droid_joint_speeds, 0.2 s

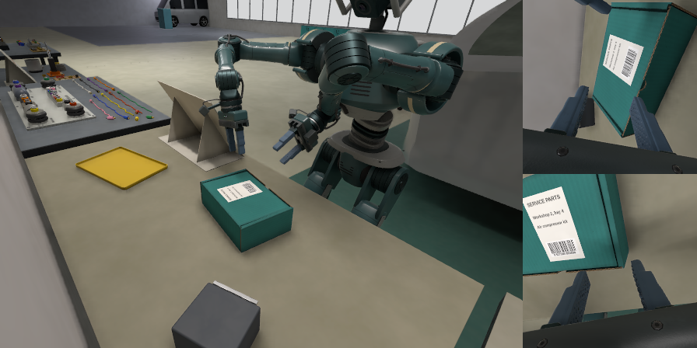R joints 94 44 -102 107 -84 68 -118, 440 -128 164, 1 24 -97, -2 -97 -24, 50. L joints 104 -8 -125 131 -140 103 -123, 361 -2 179, 86 -1 -50, -50 1 -86, 50. Torso joints 429. Base. Camera 857 576 554, -51 -69 -51, -82 58 3

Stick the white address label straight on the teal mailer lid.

[0.07, 0.49, 0.06, 0.18, 0.09, 0.14, -0.31, 0.55, 0.00, 0.00, 0.00, 0.00, 0.00, 0.00, 0.00, 0.55, 0.000, 0.000, 0.000, 0.00]
